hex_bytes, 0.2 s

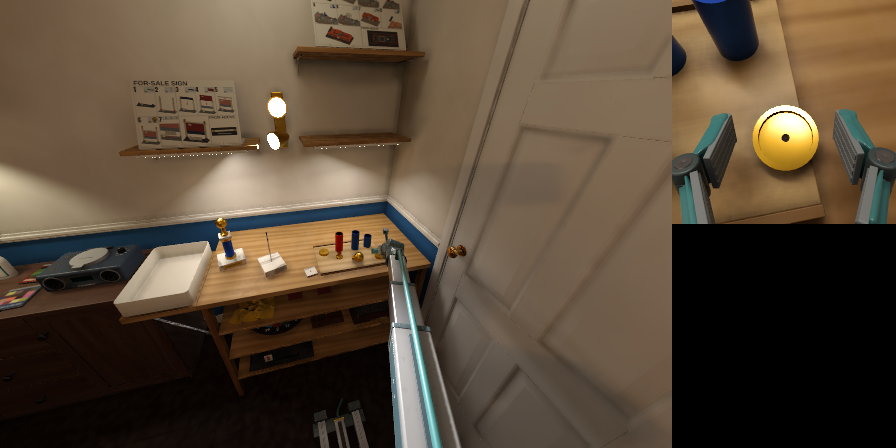R 239 733 971, -7 64 76, 100 0 9, 71. Camera 783, 0 50 86, 100 0 0

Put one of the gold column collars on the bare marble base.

7AA80384C80080080042D
